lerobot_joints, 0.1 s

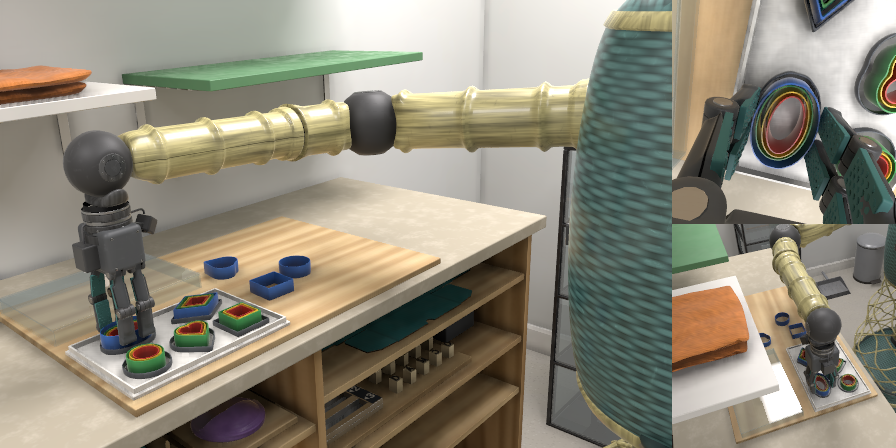R joints 86 2 93 76 -95 -92 -3, 758 243 52, 0 -1 -100, -97 23 0, 50. Torso joints 557. Camera 47 834 469, 49 -82 -31, -86 -50 -4
{"j1.pos": 85.9, "j2.pos": 2.3, "j3.pos": 93.2, "j4.pos": 76.4, "j5.pos": -94.7, "j6.pos": -92.4, "j7.pos": -3.1, "grip.pos": 45, "t1.pos": 557.5}

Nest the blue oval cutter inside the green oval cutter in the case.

{"j1.pos": 85.4, "j2.pos": 2.4, "j3.pos": 93.2, "j4.pos": 76.4, "j5.pos": -95.1, "j6.pos": -92.2, "j7.pos": -3.2, "grip.pos": 41, "t1.pos": 557.3}
